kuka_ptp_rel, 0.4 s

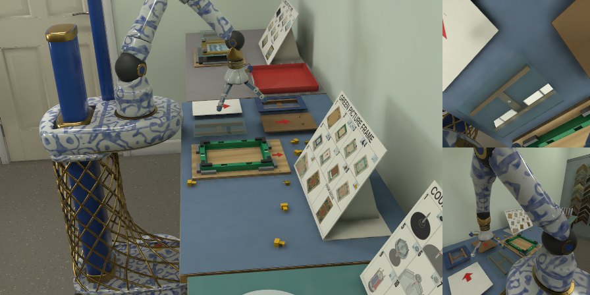R joints -53 34 -48 119 37 43 55, 445 93 89, 0 0 -100, 28 -96 0, 142, tips 0 -109 127, 95 55 129, -94 54 130. Torso joints 589. Base. Camera 282 -1892 901, 4 89 -45, 100 -7 -4

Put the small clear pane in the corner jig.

PTP_REL {A1 4.25, A2 -7.17, A3 5.09, A4 8.71, A5 -5.84, A6 -6.99, A7 -22.62}
SET_thumb({thumb_x 0.0, thumb_y 5.8, thumb_z 3.5})
SET_index({index_x -8.0, index_y -4.8, index_z 5.9})
SET_middle({middle_x 8.4, middle_y -5.0, middle_z 6.8})
